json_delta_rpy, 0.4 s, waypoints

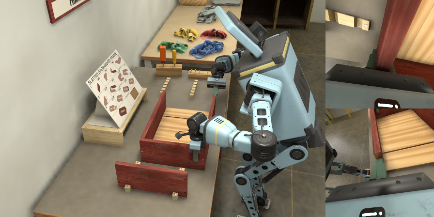R 330 1 117, -14 84 -52, 99 16 0, 0. L 284 492 72, 0 0 -100, 17 -99 0, 19. Base. Camera -59 1610 1117, 35 -76 -55, -92 -39 -3

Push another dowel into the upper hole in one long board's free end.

{"right": {"position": {"x": 3.2, "y": -17.7, "z": -1.0}, "rotation": {"roll": 1.2, "pitch": 0.0, "yaw": 0.0}}, "left": {"position": {"x": 0.3, "y": -1.5, "z": 0.0}, "rotation": {"roll": 0.0, "pitch": 0.0, "yaw": 0.1}, "grip": 0.00}, "base": {"forward": 0.0, "left": -0.1, "turn_left": 0.0}}
